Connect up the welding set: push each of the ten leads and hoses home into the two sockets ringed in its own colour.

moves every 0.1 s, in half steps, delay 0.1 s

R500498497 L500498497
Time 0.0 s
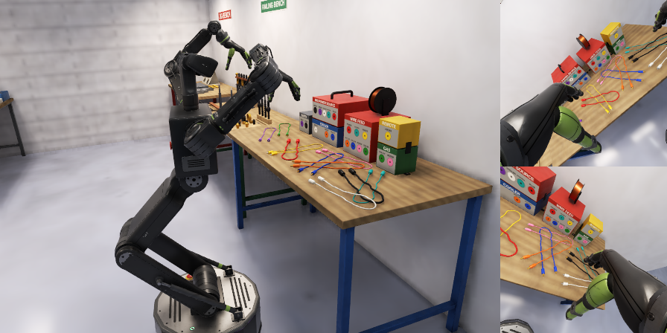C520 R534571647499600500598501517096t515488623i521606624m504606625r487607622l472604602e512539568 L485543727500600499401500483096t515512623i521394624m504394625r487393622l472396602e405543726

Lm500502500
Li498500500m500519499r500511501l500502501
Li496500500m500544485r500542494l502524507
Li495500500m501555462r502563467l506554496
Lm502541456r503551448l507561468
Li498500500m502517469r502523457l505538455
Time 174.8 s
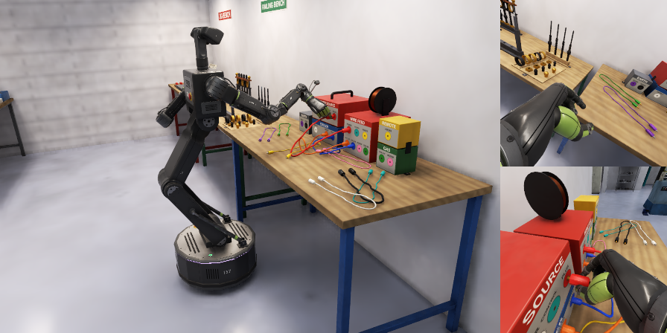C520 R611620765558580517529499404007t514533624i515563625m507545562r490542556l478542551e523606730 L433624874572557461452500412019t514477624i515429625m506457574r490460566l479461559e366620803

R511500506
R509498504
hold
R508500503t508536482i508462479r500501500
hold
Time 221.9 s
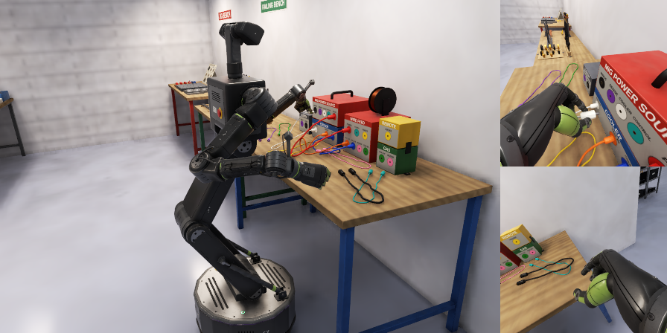C520 R556623548529558576593499464019t515524624i515571625m507543574r490540566l478539560e454613556 L588618788558578521535499406003t514466624i516442625m507455563r490457556l478458551e503618739

L531504508
L516498502t507469486i505529485
Lt507476491i504522491m500500499l500499499
Lt506484495i502514495r500500499
Lt504484495
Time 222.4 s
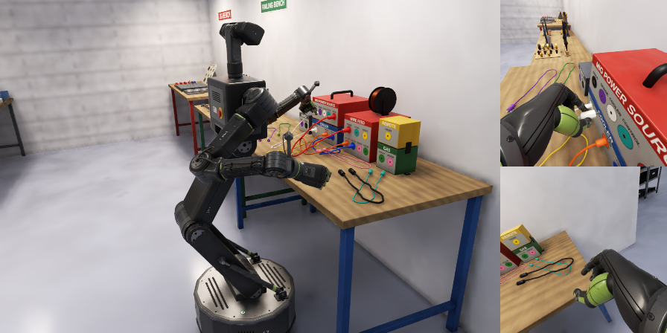C520 R556623548529557576593499464019t515524624i515571625m507543574r490540566l478539560e454613556 L594620790558578521535499406004t516466624i516441625m507455562r490457556l478458550e508615738

Lt501484495
Lm500500501l500501501
hold
hold
hold
L504500501499502502500
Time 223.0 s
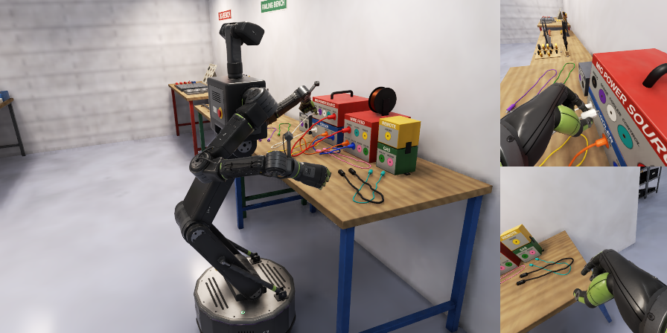C520 R556623548529557576593499464019t515524624i515571625m507543574r490540566l478539560e454613556 L594620790558578521534499406004t517467624i516441625m507455563r490457555l477458551e508615738

L513500500500506503500
L521502498500510503500
L526502499499510502500
L520500503499508502500
L515498503
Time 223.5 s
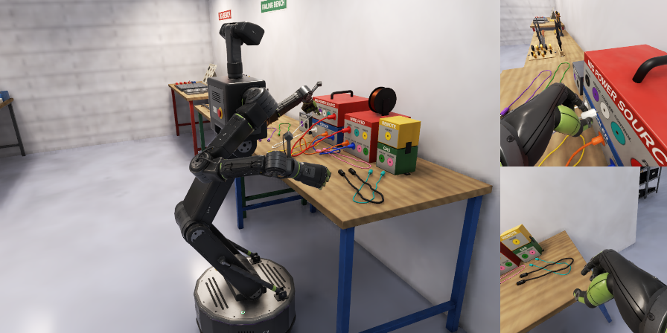C520 R556623548529557576593499464019t515524624i515571625m507543574r490540566l478539560e454613556 L599620790558580517528499404004t517467624i516441625m507455563r490457555l477458551e510614738

Lt500484494i502516494r500500501l501500500
hold
hold
hold
L502500501500500497500
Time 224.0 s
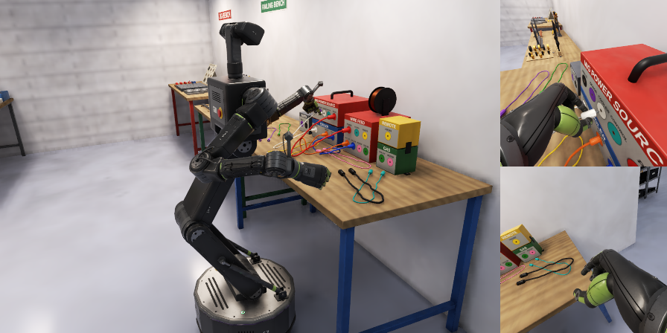C520 R556623548529557576593499464019t515524624i515571625m507543574r490540566l478539560e454613556 L600620790558580516527500404004t516467624i516441625m507455563r490457556l478458551e511612738

L504500501501500496500
L504500501
L503500502501502498500
L505498504
L505498504
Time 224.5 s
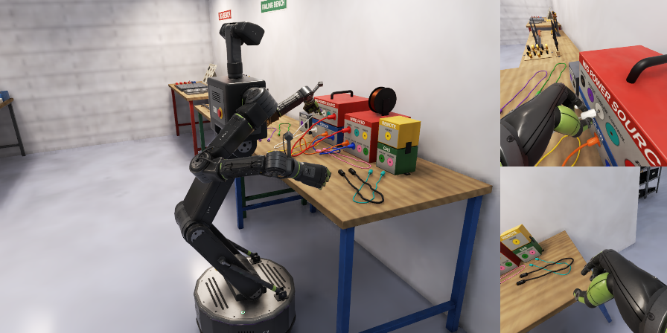C520 R556623548529557576593499464019t515524624i515571625m507543574r490540566l478539560e454613556 L601621791560578516527499404004t516467624i516441625m507455563r490457556l478458551e511613738

hold
hold
L503498500
L506498499t500484495
L510498500t500482494i503518493
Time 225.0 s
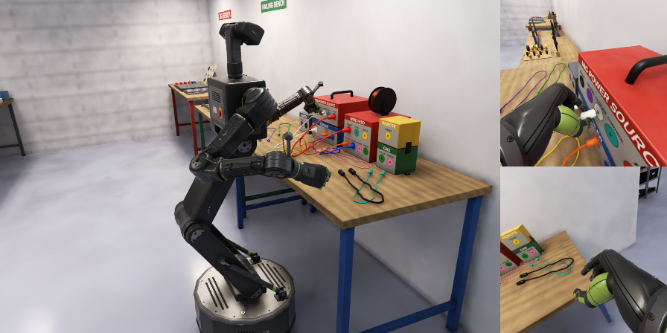C520 R556623548529557576593499464019t515524624i515571625m507543574r490540566l478539560e454613556 L602621791560578516527499404004t516467624i516441625m507455563r490457556l478458551e512612738

L513498500t501479492i504521491
L513498500500500500500t503476491i505524489
L516500499t505473489i506528487
Lt506470486i506531484
Lt507467485i507533482
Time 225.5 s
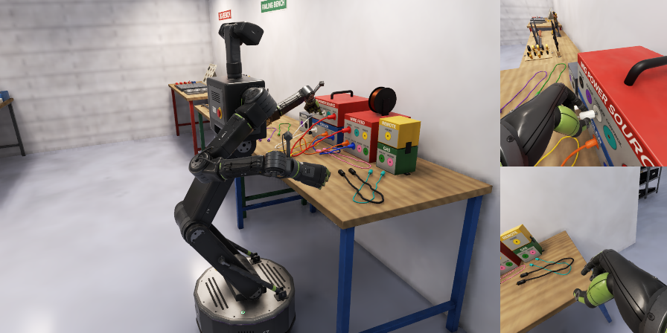C520 R555623548529557576594499465019t515524624i515571625m507543574r490540566l478539560e454613556 L603620792559579517528500404003t513466624i516441625m507455563r490457556l478458551e513611737

hold
hold
L510500493
L507502490
L509502492
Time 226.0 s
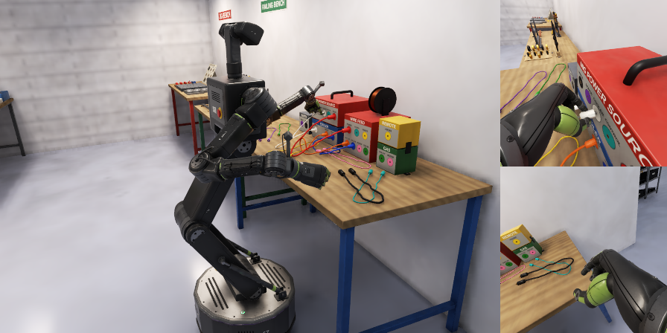C520 R555623548530557576593499464019t515524624i515571625m507543574r490540566l478539560e454613556 L603620792560579517528500404003t514465624i516441625m507455563r490457556l478458551e514611737

L510500493
L514498495
L516500495
L518500496
hold
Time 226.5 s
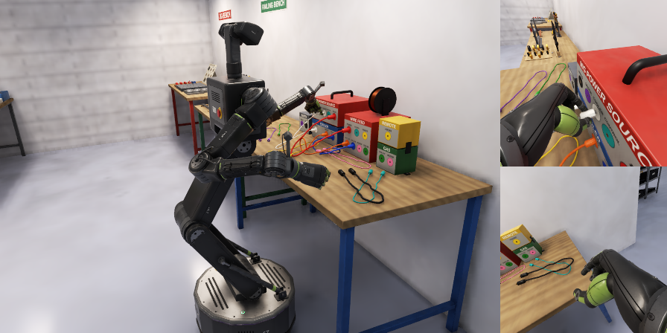C520 R555623548530557576593499465019t515524624i515571625m507543574r490540566l478539560e454613556 L603621791559579517528500404003t515465624i516441625m507455563r490457556l478458551e514611737

L516500495
hold
hold
L519500494
L522500494
L524500495
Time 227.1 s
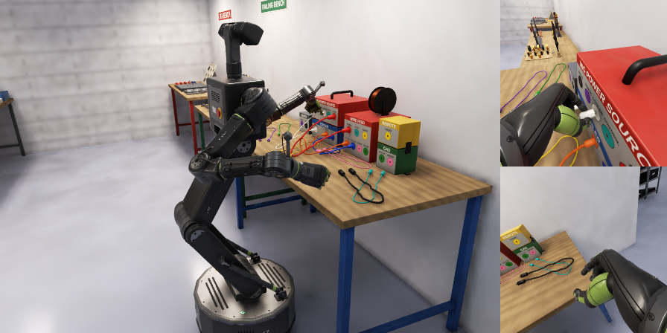C520 R555623548530557576593499465019t515524624i515571625m507543574r490540566l478539560e454613556 L604620791559579517528500404003t514465624i516440625m507455563r490457556l478458551e515610737

L526500495t506467484
hold
hold
hold
hold
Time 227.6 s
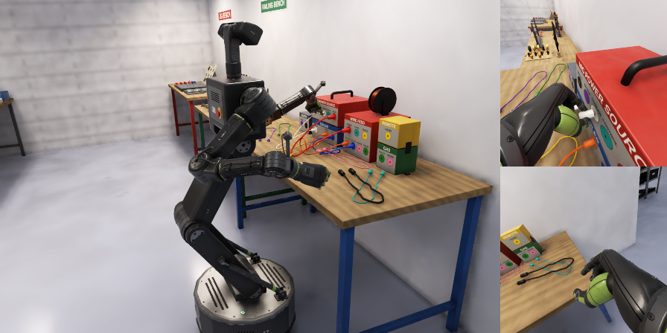C520 R555623548530557576594499465019t515524624i515571625m507543574r490540566l478539560e454613556 L604620792559579517528500404002t512464623i515440625m507455563r490457556l478458551e516609737

L517502487
L513502485
hold
L520500490
L526500492
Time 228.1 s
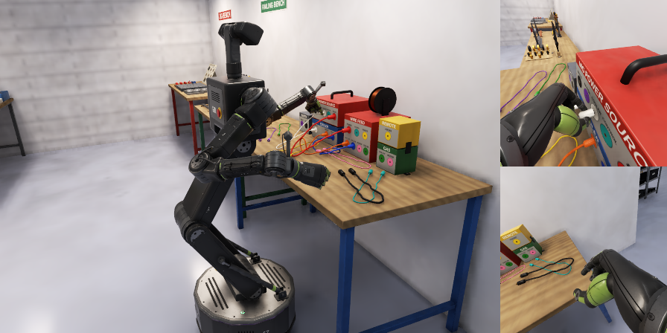C520 R555623548530558576593499465019t515524624i515571625m507543574r490540566l478539560e454613556 L604620791559579517528500404002t513464623i515439625m507455563r490457556l478458551e515610736

L530500493
L533500492
L535502493
hold
L524500491
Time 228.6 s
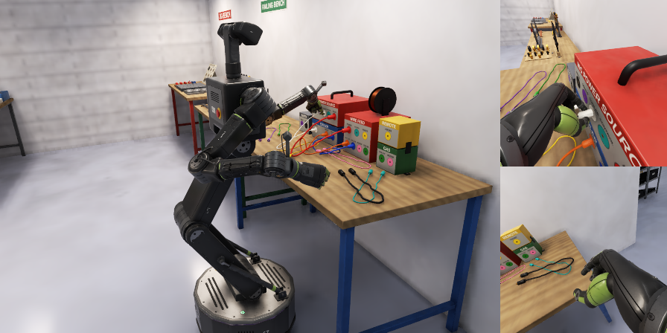C520 R555623548530557576593499464019t515524624i515571625m507543574r490540566l478539560e454613556 L606620792559579517529500404002t511463623i515438625m507455563r490457556l478458551e517608736

hold
hold
L517500490
L512500491
L506500492
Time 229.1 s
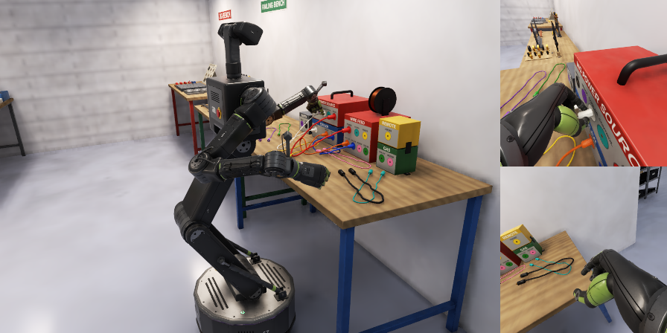C520 R555623548530557576593499464019t515524624i515571625m507543574r490540566l478539560e454613556 L606620791559579517528500404002t511463623i515438626m507455563r490457556l478458551e517609736

L502500494t506476490i506528488
L503498492t501492497i501510497
Lt499501500i500499500
Lt499503500i500497500
Lt500505500i500497499
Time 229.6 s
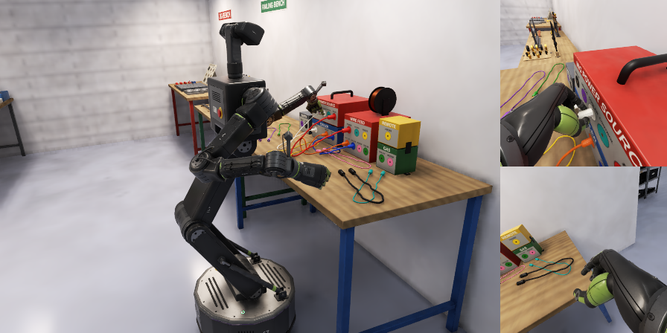C520 R556623548530558576593499464019t515524624i515571625m507543574r490540566l478539560e454613556 L606620791560578517527500404004t511464623i515435626m507455563r490457556l478458551e516610736

L502500497t501512501i500493499m500501505r500502503l500501504
Lt503510501m499501506r500501503l500501503
Lt503508501i501495499m499500506r500502506l501502506
L497498500i500501500m500500506l501501503
L487490498m500501505l500500503e490502510
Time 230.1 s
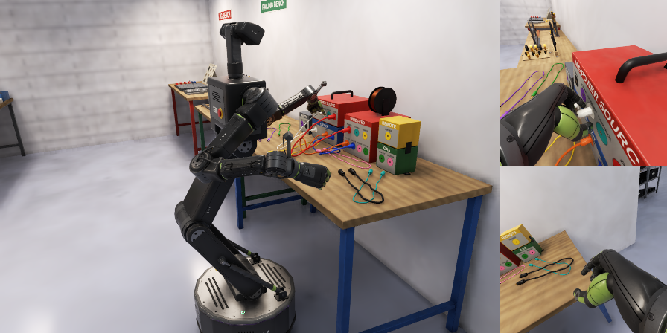C520 R556623548529557576593499464019t515524624i515571625m507543574r490540566l478539560e454613556 L606620790560578516527500404020t514476624i515427625m506456569r490459561l478460556e516610736

L475478494m500501504r500500502l500500502
L452464484t501500500i500502500r500500502l501501502
L428454477500502500500r500500502l501500501
L406464473501510498500r500500502l501500501
L392482475501520496500l500500501e397544526
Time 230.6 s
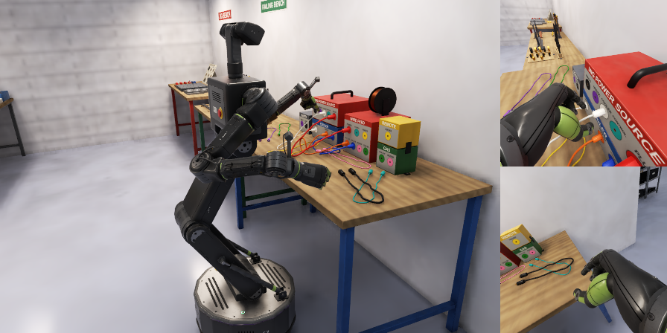C520 R556623548529558576593499464019t515524624i515571625m507543574r490540566l478539560e454613556 L594612786561578516525500403019t515477624i515429625m506457574r490459564l479461559e509614739

L385498480499530494500e371542527
L385506484500536493500e359534520
L385508484500536493500e351526509
L386508483499534494500
L386508483499534494500
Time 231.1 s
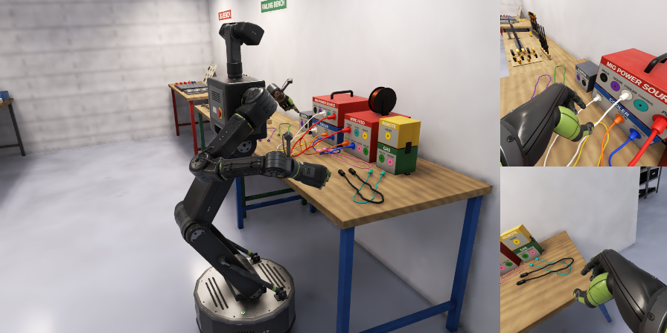C520 R555623548529557576593499465019t515524624i515571625m507543574r490540566l478539560e454613556 L563613780567574498497500400019t515477624i515429625m506457574r490459565l479461560e475624744

L387510484499532494500
L387510484499532494500
L390510484498534493500
L393512483498534493500
L393512480496532492500
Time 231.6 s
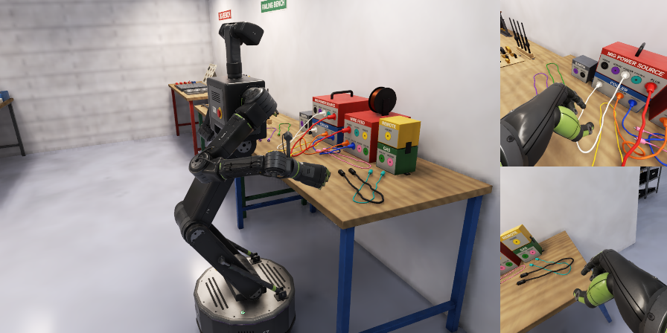C520 R555623548530557576593499464019t515524624i515571625m507543574r490540566l478539560e454613556 L532615775568569476467500406019t515477624i515429625m506457574r490459565l479461560e439625733

L393514473496524492500
L393516463496514492500
L393518456496506492500
L393520453495502494500e463504385
L396520453493500492500e473500388
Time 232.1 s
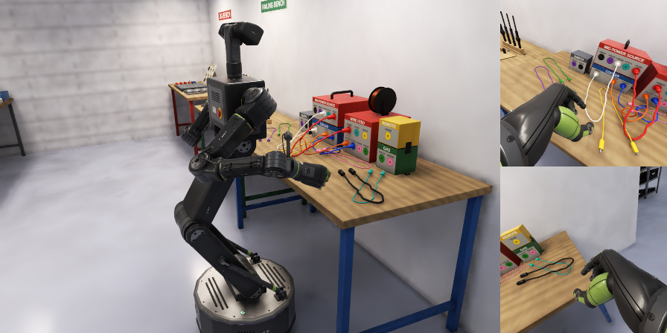C520 R555623548530557576593499464019t515524624i515571625m507543574r490540566l478539560e454613556 L502619765569563465454501411019t515477624i515429625m506457574r490459565l479461560e420625710

L403520453493500492500e480494396
L415518460495500494500
L434514468496500495500
L458512479
L477508488
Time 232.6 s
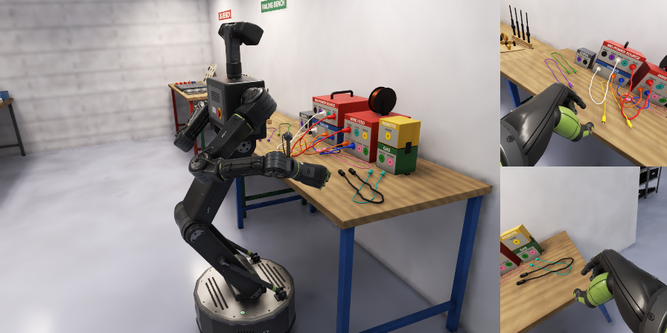C520 R555623548529557576593499464019t515524624i515571625m507543574r490540566l478539560e454613556 L479623755573558464456501410019t515477624i515429625m506457574r490459565l479461560e415623684

L489502494497500500500
hold
L502500501
hold
hold
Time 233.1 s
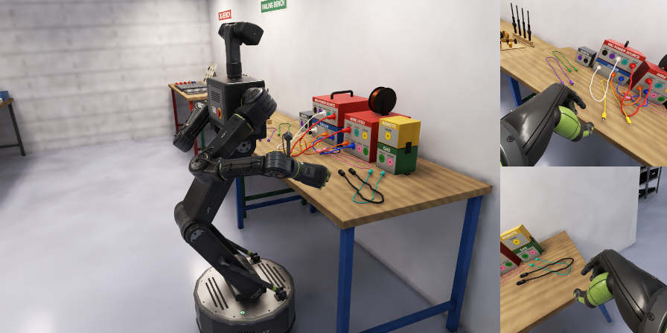C520 R555623548529557576593499465019t515524624i515571625m507543574r490540566l478539560e454613556 L476623753573558464456500410019t515477624i515429625m506457574r490459565l479461560e415623681

hold
L504500501
hold
L504500501
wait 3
B500502500
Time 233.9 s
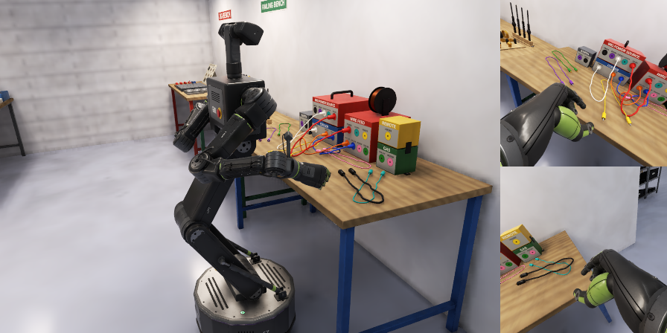C520 R555623548529557576593499464019t515524624i515571625m507543574r490540566l478539560e454613556 L477624753573558464455500410019t515477624i515429625m506457574r490459565l479461560e415623681

B500509500
B499519499
B498530498
B498539498
B498547497
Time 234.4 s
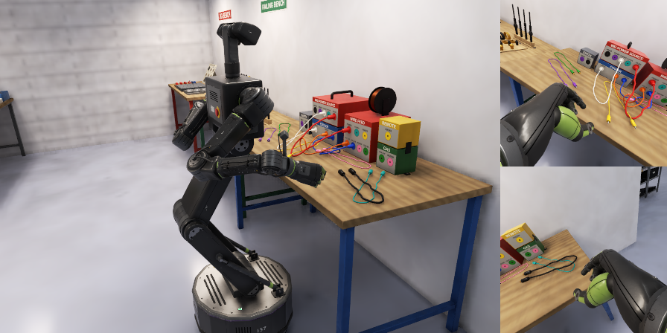C520 R551623556530557576593500464019t515524624i515571625m507543574r490540566l478539560e451613563 L473623761573558464455500411019t515477624i515429625m506457574r490459565l479461560e412623689

B498553497
B498557497
B498560497
B498562497
B497561497
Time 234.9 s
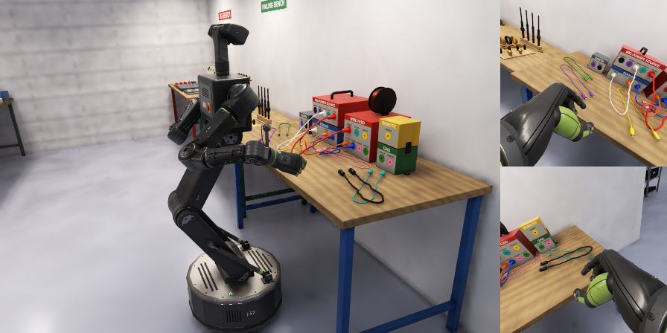C520 R539623583531557576593499463019t515524624i515571625m507543574r490540566l478539560e439613590 L463623790573558463454500411019t515477624i515429625m506457574r490459565l479461560e401623716

B497559497
B498555497
B498550497
B498543497
B499534498
